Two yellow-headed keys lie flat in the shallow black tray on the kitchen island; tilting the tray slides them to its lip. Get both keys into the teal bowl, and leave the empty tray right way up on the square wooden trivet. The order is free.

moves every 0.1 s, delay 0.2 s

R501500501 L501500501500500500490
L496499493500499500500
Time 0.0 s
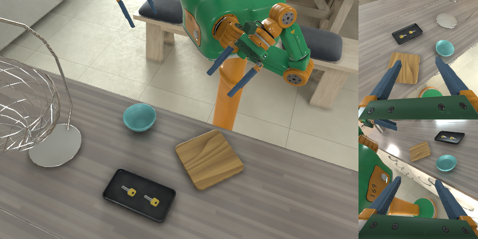C553 R472637464544558432412541477080e460638539 L532640390437569465441486579080e594643408

L490497480500497499489
L482497470500495498500
L475498464500494497490
L468501463500493498500
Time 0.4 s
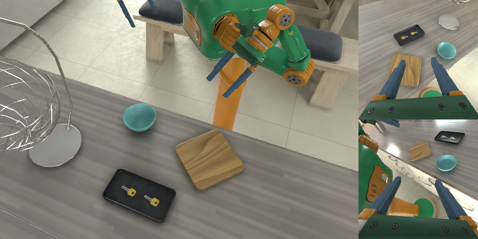C553 R473637464544558432412541477080e460638539 L529639384439571464439486578059e593641406

L464504465499492498489
L461508470499492498500
L459511475499493498490
L458514479499493499500
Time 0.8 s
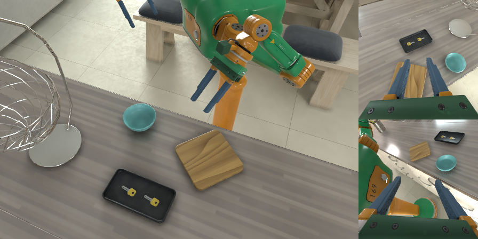C553 R472637464544558432412541478080e461638539 L517640370446574461432487572038e586632396

L457516484499493499500
L456519488499493499500
L455521491499493498500
L456523494499493498500
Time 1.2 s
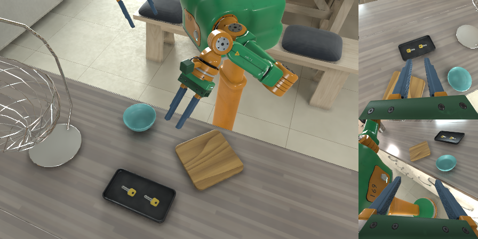C553 R472637464544558432412541478080e461637539 L497648359454577456423491563028e570629385

L457525497499493499500
L458527499500493499500e454509498
L458528501500493498500e454509503
L460530502500493498500
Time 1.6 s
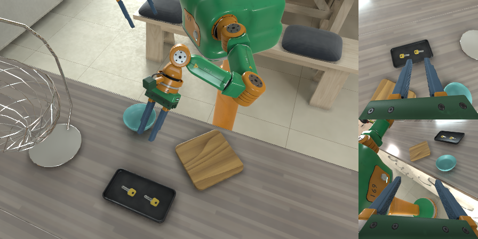C553 R472637464544558432412541478080e461637539 L479659356463580452417494555028e550632379

L461532503500493499500
L463533502500494499500
L467535501500494498500
L474533500499494499500
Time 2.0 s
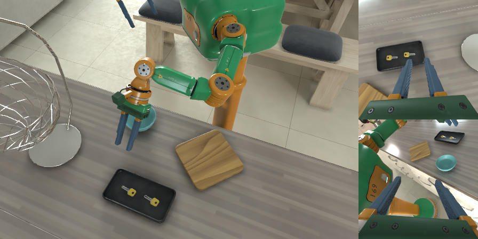C553 R472637464544558432412541478080e461637539 L464671356471582450411497546028e530636382

L482529498499495500500
L491520498500497500500
L497509499
hold
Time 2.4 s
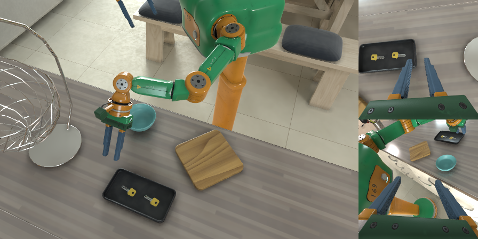C553 R472637464544558432412541478080e461637539 L452685355479583448408500538028e517641389

hold
hold
hold
hold
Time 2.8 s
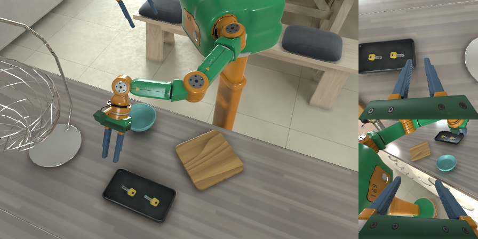C553 R472637464544558432412541477080e461637539 L451687355479583448407500537028e515642390

L502500501
hold
L502499501
hold
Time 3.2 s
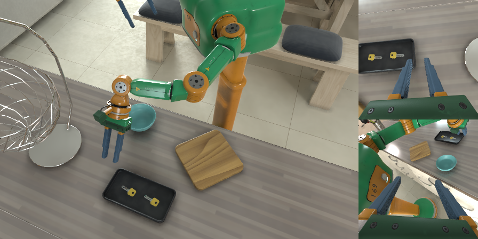C553 R472637464545558432412541477080e461637539 L451688355479583448407500537028e515642390

hold
L502512492
L502526483500499500500
L502534483
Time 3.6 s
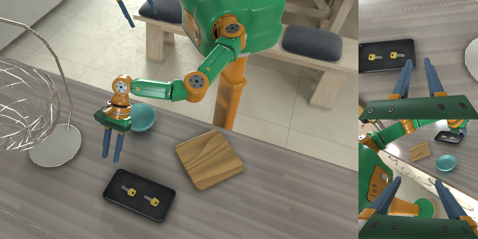C553 R472637464544558432412541477080e461637539 L451688355479583448407500538028e516642389

L501535489
L501529496
L501520500
L501510501
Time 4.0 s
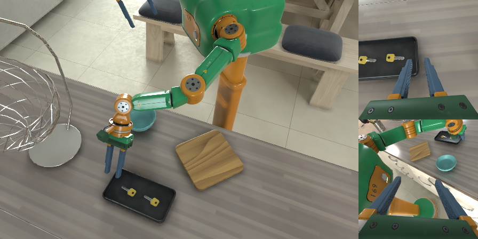C553 R472637464544558432412541478080e461637539 L452701348480583448407500536028e514646392

hold
L501502502500500500472
L501502501
hold
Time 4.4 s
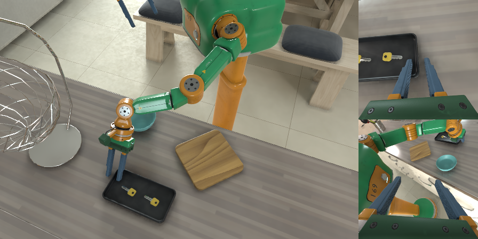C553 R472637464544558432412541477080e461637539 L452705348479582447407500536028e513648393

hold
hold
hold
L502494500
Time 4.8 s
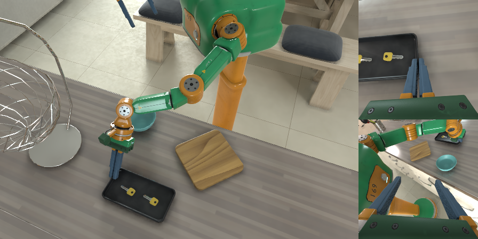C553 R472637464544558432412541477080e461637539 L452705348479582447407500537003e513648393

L502485501
L502474503
L504468506
L504469510
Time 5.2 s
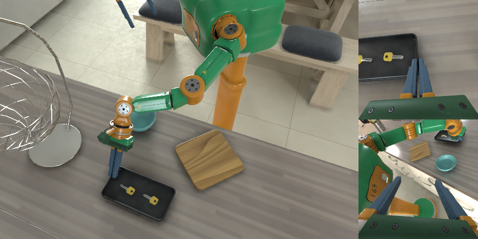C553 R472637464545558432412541477080e461637539 L452702348479583448407500536003e514647392

L504473511
L503484508
hold
hold
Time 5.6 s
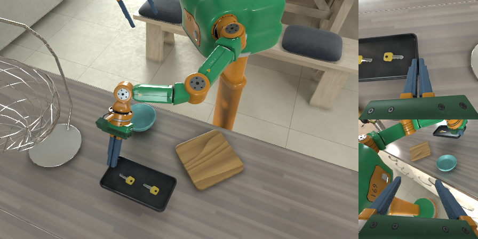C553 R472637464544558432412541477080e461637539 L453690352479582447407500536003e516643389

hold
L500489512504500502500
L498479524508500505500
L497472534511500508500
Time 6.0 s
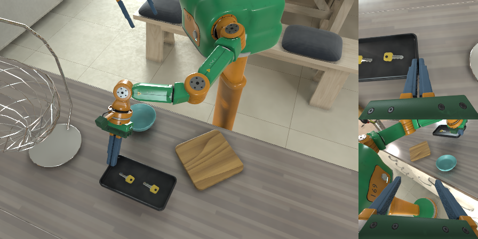C553 R472637464545558432412541477080e461637539 L453689352479583448407499536003e516643389

L497469538513500509500
L496468540515500509500
L495467541515500509500e500489499
L495468542515501509500e501490499
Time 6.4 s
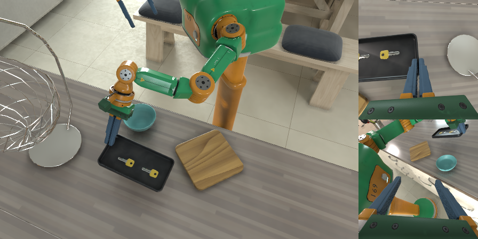C553 R472637464545558432412541477080e461637539 L450678366469587462408481534003e519640387

L495469542515501510500e499492500
L495470542515501510500
R501500501 L495471542515501510500
L496472542515501510500
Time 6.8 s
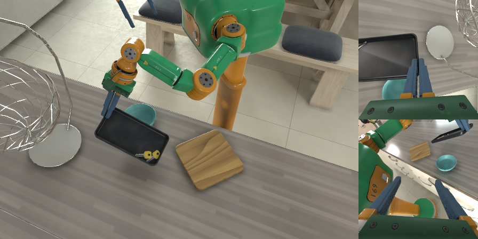C553 R472637464545558432412541477080e461637539 L447664383455587481412461528003e519636387

L496473541516501510500
L496475541516501510500
L496477541515501510500
L496479539514501509500
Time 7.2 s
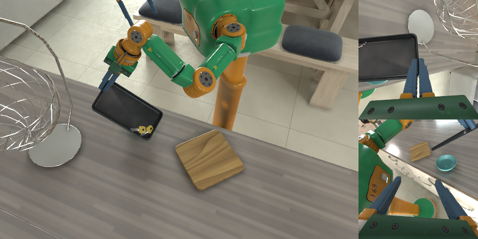C553 R472637464545558432412541477080e461637539 L445654398444583498418445519003e518635387

L497481537514501509500
L498485532512501508500
L499488525510501506500
L500493514506501504500
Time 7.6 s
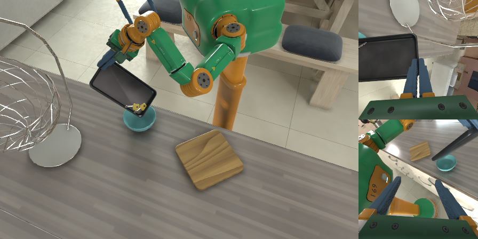C553 R472637464545558432412541477080e461637539 L442645415432571515428430505003e516636388

hold
L502500501
hold
L502500499501500500500
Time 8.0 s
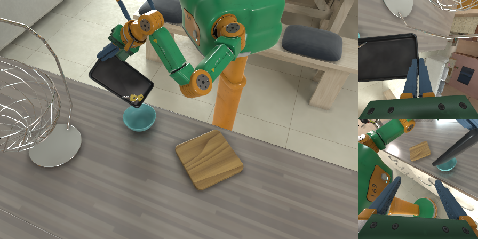C553 R472637464545558432412541477080e461637539 L442642420428566521432427500003e516638389

L502500491505500502500
L503501482509500505500
L507502474512500508500
L513504471513500509500
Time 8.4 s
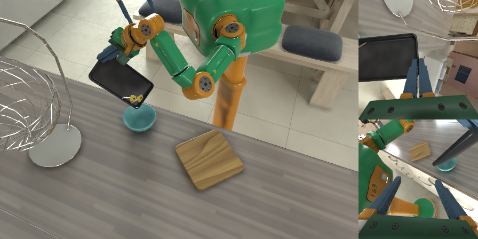C553 R472637464544558432412541477080e461637539 L442643418427564524434425496003e518639388

L518504472514500510500
L520504473515500510500
L520504474515500509500
L519504474515500509500
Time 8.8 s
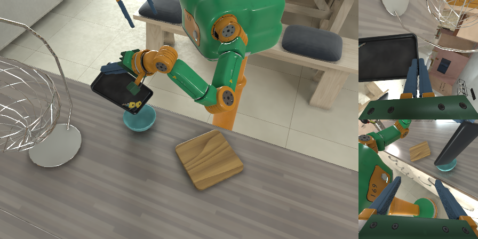C553 R472637464545558432412541477080e461637539 L447644405418545536446418480003e533648383

L519503473515500509500
L519503472515500510500
L518504474515500510500
L517505476515500509500
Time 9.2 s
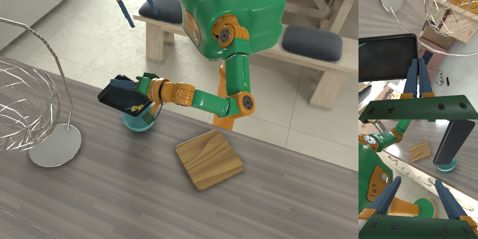C553 R472637464545558432412541477080e461637539 L456645393413523543459418461003e548655384

L515506480513500508500
L512506485510500507500
L507503493
hold
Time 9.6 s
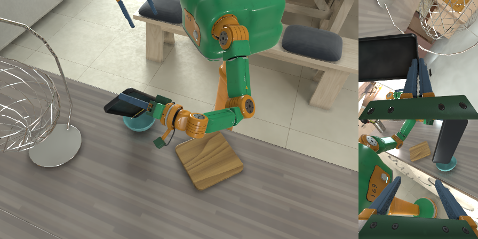C553 R472637464544558432412541477080e461637539 L463648383411502545471422445003e551663389

L500500503501500500500
hold
hold
hold
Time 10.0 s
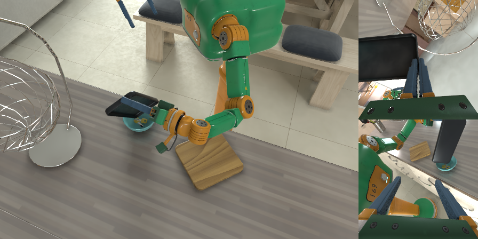C553 R472637464544558432412541477080e461637539 L464649381411499545472423443003e551664390

hold
hold
L500499502
L500499502501501500500
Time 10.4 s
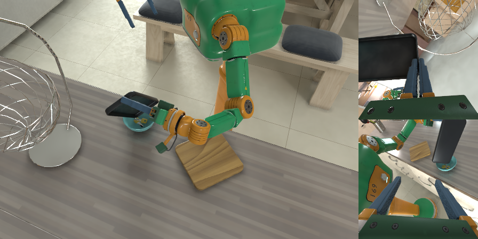C553 R472637464544558432412541477080e461637539 L464649382411499545472423443003e551665390

L501499502
hold
hold
L496491508496499497500
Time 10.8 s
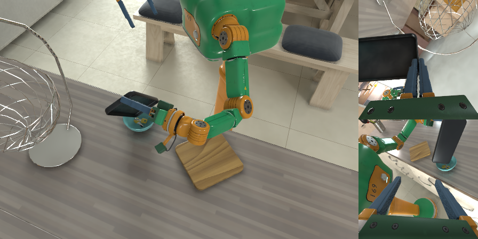C553 R472637464544558432412541478080e461637539 L464649382411498546472423442003e550665390

L490484514492498493500
L489481518489498490500
L491481517488498489500
L498485512487498488500e502466485
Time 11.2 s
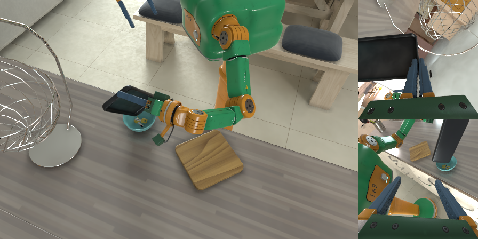C553 R472637464544558432412541478080e461637539 L460645385411509544467421448003e551662388

L506489506487498488500
L515494498487498488500
L522498492487497487500
L526501489487497487500
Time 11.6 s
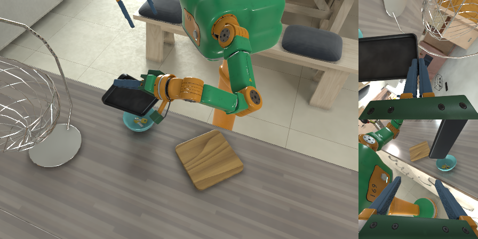C553 R472637464545558432412541477080e461637539 L460639389414533538453420462003e552648382

L526505489487498487500
L522508492487498487500
L518510495486498487500
L515512496486498487500
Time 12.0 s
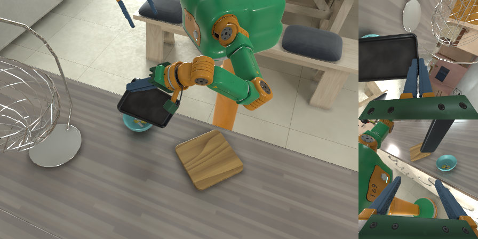C553 R472637464545558432412541477080e461637539 L470640384421555527439425475003e556638380

L515513497487497487500
L515515497487497487500
L516517496487498487500
L517519496487498487500
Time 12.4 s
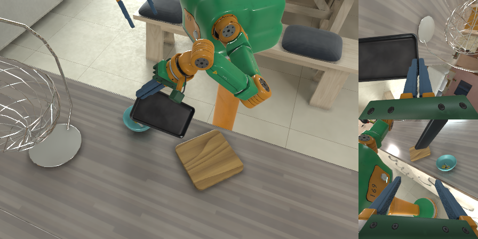C553 R472637464545558432412541477080e461637539 L476645382433573511426434486003e554635380

L517520496487498487500
L518522495487498487500
L518524495487498487500
L519527495487497486500
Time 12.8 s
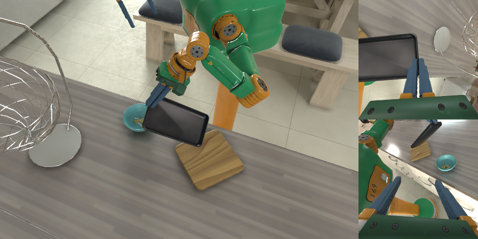C553 R472637464544558432412541477080e461637539 L483653380448585494415448496003e553635380

L519529495487497486500
L519531495487498487500
L519533495487498487500
L520536495487498486500
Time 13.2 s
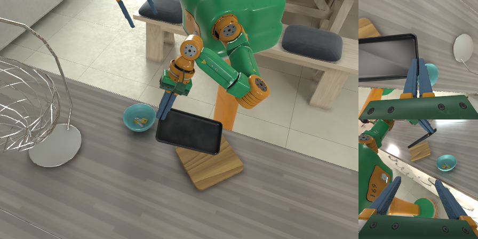C553 R472637464544558432412541477080e461637539 L489663378464590477407463500003e553636380

L520538495487498486500
L519539496488498487500
L517538497488497488500
L515533498490498489500
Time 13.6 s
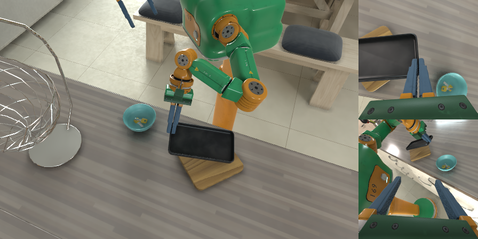C553 R472637464544558432412541478080e461637539 L498681374485589456401485503003e553639380

L512526499492499492500
L508515500495499495500
hold
hold
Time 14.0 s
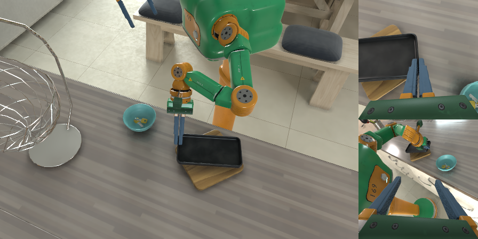C553 R472637464544558432412541478080e461637539 L504694373498583444400499502003e550647381

hold
hold
hold
L501500500
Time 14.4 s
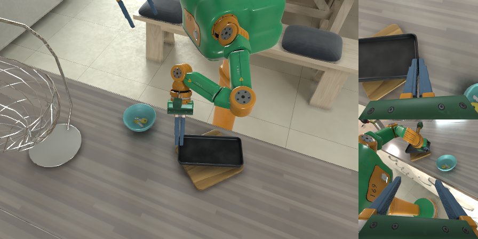C553 R472637464544558432412541477080e461637539 L504695373499583444400500502003e549648381

hold
L501499500
hold
hold
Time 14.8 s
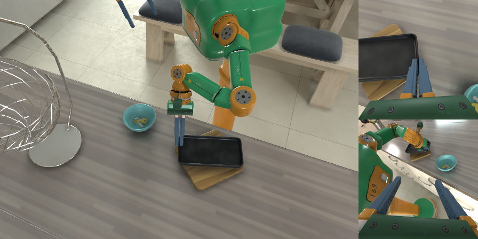C553 R472637464544558432412541477080e461637539 L504695373499583444400500502003e549648381

hold
L502509501
L502517500
L502516500
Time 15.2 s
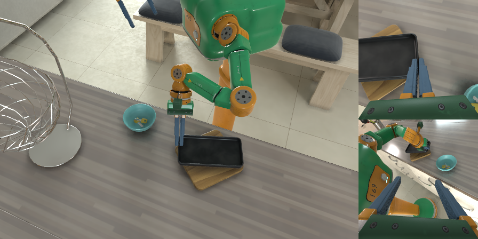C553 R472637464544558432412541477080e461637539 L504695373499583444400500502003e549648381

L502511501
hold
L501502502
hold
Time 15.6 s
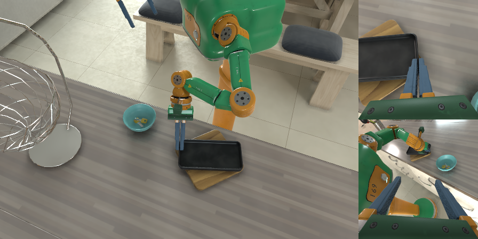C553 R472637464544558432412541477080e461637539 L505701372499582442400501502003e550650382

hold
L501502501502500500513
hold
hold
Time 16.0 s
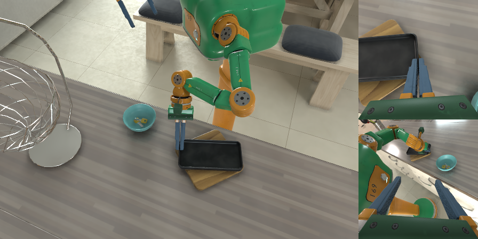C553 R472637464544558432412541477080e461637539 L505701373499582442400500502003e550650382

L501501500
L501493500500500501508
L501480500499500501500
L499472502498500500540e491488496
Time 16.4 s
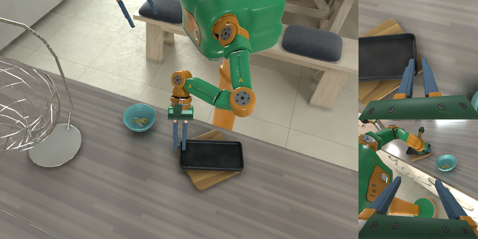C553 R472637464544558432412541477080e461637539 L505701373499582443400501502024e550650382

L497474505497500500540e484480495
L496478507496499500535e480473495
L496479507496499500500e481470496
L495479509496500500500e477467499
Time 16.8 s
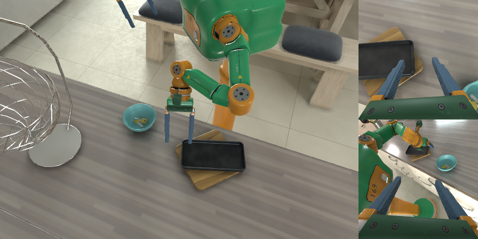C553 R472637464544558432412541478080e460638539 L503691374498580441400500502075e547645380

Re500501500 L489479515495500499500e466465504
L486480518494499499500e458467511
L491488513496499500500e473479509
L497496505
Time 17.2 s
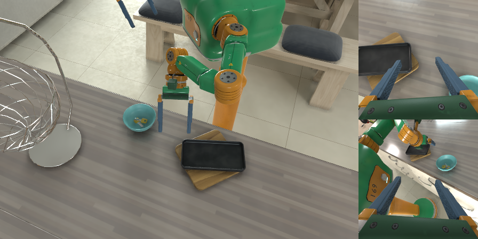C553 R472637464544558432412541478080e461638539 L499682379499576435400500502080e536631380

L501500501500500500500
L502500500
hold
hold
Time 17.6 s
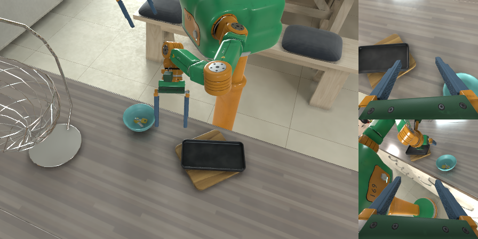C553 R472637464544558432412541477080e461637539 L497680381499574432400500501080e530626382

hold
hold
hold
hold
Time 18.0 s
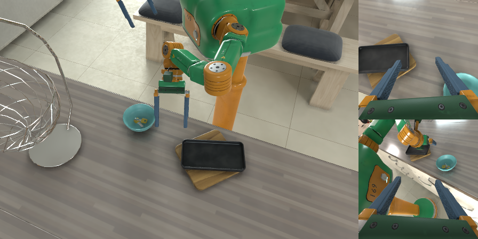C553 R472637464544558432412541477080e461637539 L497680381499574433400500502080e529626382

hold
hold
hold
hold
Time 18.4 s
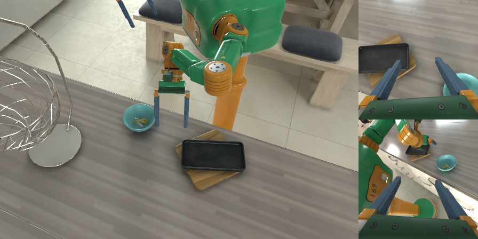C553 R472637464544558432412541477080e461637539 L497680381499574433400500502080e529626382

hold
hold
hold
hold
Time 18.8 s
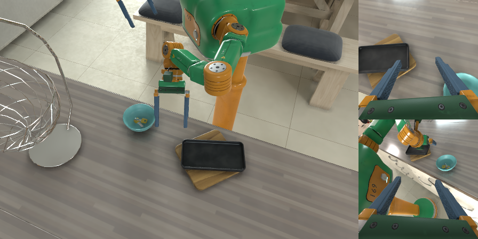C553 R472637464544558432412541477080e461637539 L497680381499574433400500502080e529626382

done
